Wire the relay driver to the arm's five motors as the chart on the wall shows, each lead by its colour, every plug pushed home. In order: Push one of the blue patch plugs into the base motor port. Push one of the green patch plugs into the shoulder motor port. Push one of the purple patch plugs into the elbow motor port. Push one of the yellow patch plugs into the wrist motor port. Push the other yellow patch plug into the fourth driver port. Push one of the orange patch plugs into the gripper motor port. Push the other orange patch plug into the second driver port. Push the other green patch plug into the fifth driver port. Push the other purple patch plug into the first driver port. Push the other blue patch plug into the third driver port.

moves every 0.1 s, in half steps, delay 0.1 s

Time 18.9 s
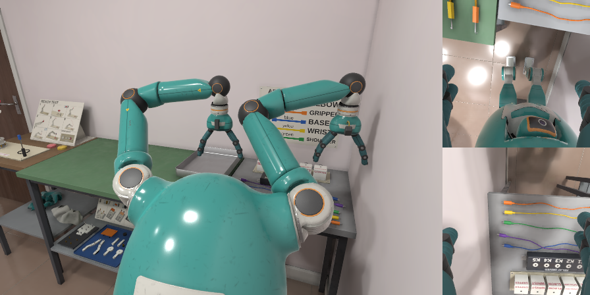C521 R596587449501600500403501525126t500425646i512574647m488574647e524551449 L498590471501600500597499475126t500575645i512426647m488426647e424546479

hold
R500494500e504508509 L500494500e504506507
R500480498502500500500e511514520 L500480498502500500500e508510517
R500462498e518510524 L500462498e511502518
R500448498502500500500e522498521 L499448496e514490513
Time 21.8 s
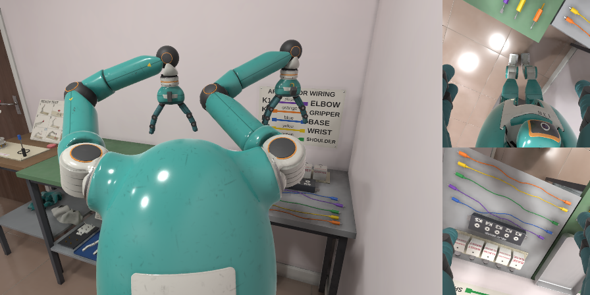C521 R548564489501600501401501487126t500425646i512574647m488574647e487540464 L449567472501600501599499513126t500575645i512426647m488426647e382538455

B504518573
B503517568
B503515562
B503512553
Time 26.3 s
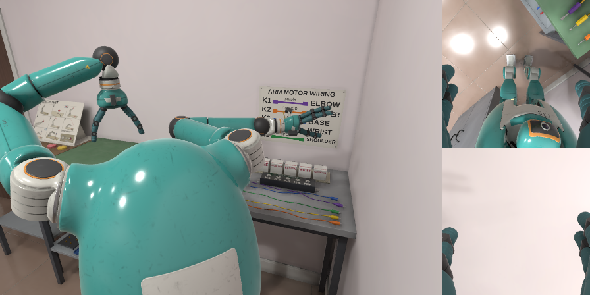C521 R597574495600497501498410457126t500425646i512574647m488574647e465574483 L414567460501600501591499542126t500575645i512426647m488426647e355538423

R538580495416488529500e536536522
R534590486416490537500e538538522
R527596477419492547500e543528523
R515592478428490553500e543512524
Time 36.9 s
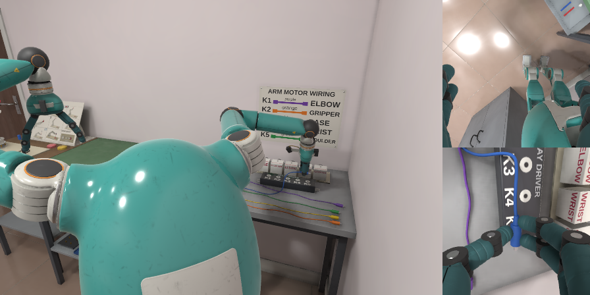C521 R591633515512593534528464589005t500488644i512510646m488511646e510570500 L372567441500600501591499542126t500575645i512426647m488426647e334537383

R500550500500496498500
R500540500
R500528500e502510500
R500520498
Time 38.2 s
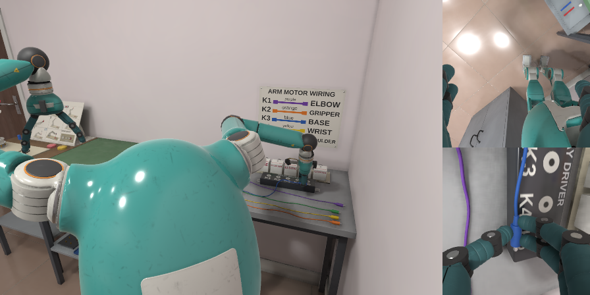C521 R591644515513593534525463590005t500488644i512510646m488511646e510576500 L372567441500600501591499542126t500575645i512426647m488426647e334537383

R501510504t500505498i500494498m500495498
R501514504t500504498i500495498
R499516504t500504499m500496499
R499516504t500503500i500496499m500497499
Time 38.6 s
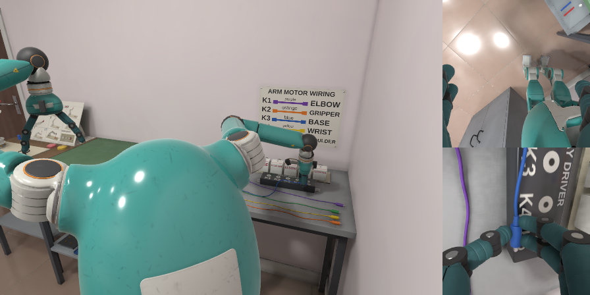C521 R591645515513593535525463590006t500488644i512511646m488511646e510576500 L372567440501600501591499542126t500575645i512426647m488426647e334537383

Rt500502500
R501514504i500496499
Ri500497499
Rm500497499
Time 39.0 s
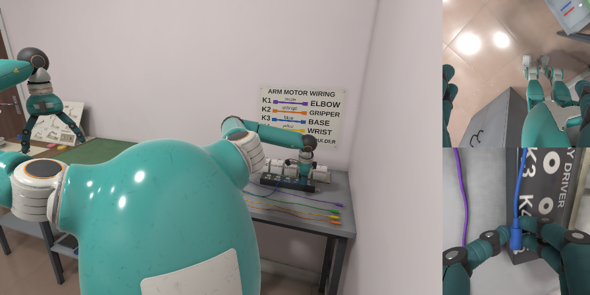C521 R591645515512593535525463590008t500486645i512510645m488512646e511576500 L372567441501600501591499542126t500575645i512426647m488426647e334537383

hold
Rt500505498i500496499m500496498
R500504502t500513494i500490497m500490496
R500494502t500521490i500484494m500484493
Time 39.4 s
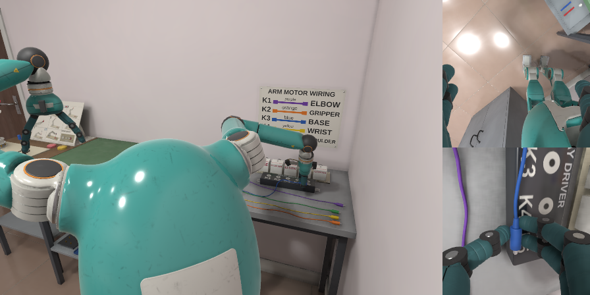C521 R591645515512593535525463590007t500487645i512510645m488511645e511576500 L372567441500600501591499542126t500575645i512426647m488426647e334537383

R500470502500502502500t500523488i500482493m500482492
R498440500505508505500m500483493
R495418503513516509500i500483492
R492410508517522512500t500523488e498426499
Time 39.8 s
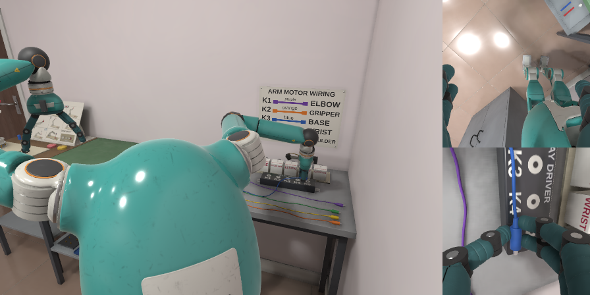C521 R590634516511592538531460586005t500487645i512509646m488511645e510569500 L372567441500600501591499542126t500575645i512426647m488426647e334537383

R487412514520526514500
R482418519520528514500
R477424524519528512500
R472430529519528510500
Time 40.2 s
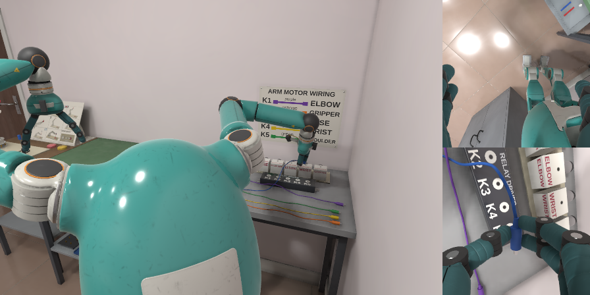C521 R587616520511586549551453571005t500488645i512509646m488511646e506555499 L372567441500600501591499542126t500575645i512426647m488426647e334537383

R469438534519530510500
R468442537520530507500
R466448537520530505500e441466479
R464452540518532506500
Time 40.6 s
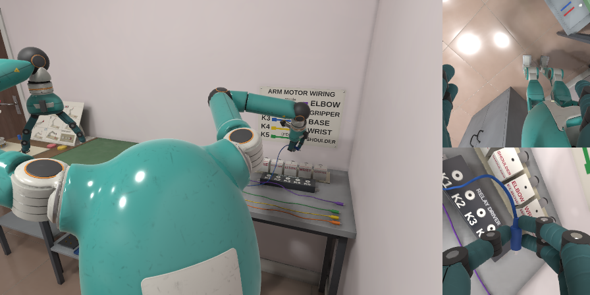C521 R580603528518579558568447551005t500488645i512509646m488511646e495547495 L372567441500600501591499542126t500575645i512426647m488426647e334537383

R461460542517532504500
R460466547519530502500
R459474549521530501500
R459480551521530501500
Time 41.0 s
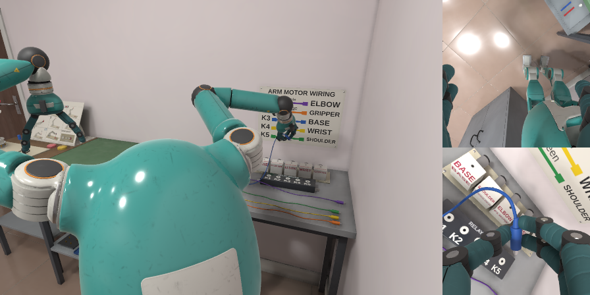C521 R572595537530571564578443526005t500488645i512509646m488511646e480546489 L372567441500600501591499542126t500575645i512426647m488426647e334537383

R459490553525526500500e440518472
R463498552527524500500e449526475
R466506547530520503500
R468516547532516505500
